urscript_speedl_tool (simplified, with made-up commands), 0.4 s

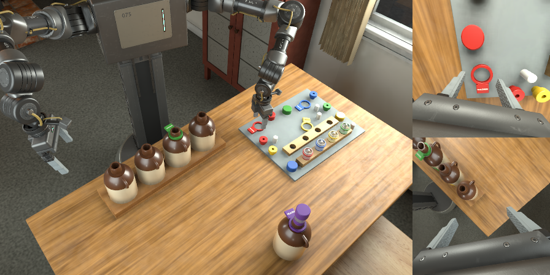R -419 844 658, 25 97 4, 14 0 -99, 110. L 243 1182 1113, 0 100 0, 35 0 -94, 70. Base. Camera 1234, 0 76 65, 100 0 0

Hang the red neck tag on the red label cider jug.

right: speedl(in_tool([0.000, 0.000, 0.000, 0.00, 0.00, 0.00]), a=5)
right: rq_move(0)
left: speedl(in_tool([-0.004, 0.004, 0.036, 0.00, 0.00, 0.02]), a=5)
left: rq_move(94)
set_base([0.000, 0.000, 0.000])
